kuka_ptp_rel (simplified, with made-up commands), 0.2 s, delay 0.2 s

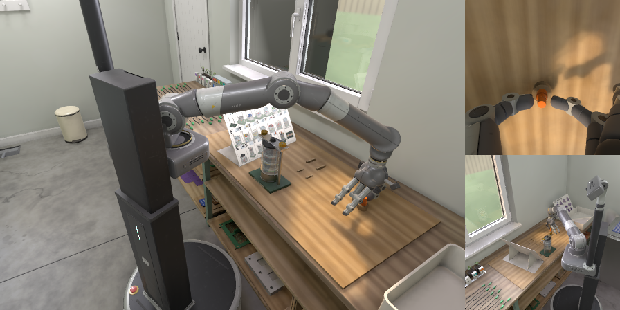R joints 54 70 -2 50 -18 70 131, 485 -603 47, 0 0 -100, -90 44 0, 28, tips 0 -27 158, 30 124 157, 0 24 160, -30 125 157. Torso joints 805. Base. Camera -479 -742 780, 64 55 -53, 65 -76 0

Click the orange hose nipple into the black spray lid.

GRIP(14.9)
SET_middle({middle_x 0.0, middle_y -2.0, middle_z 0.0})
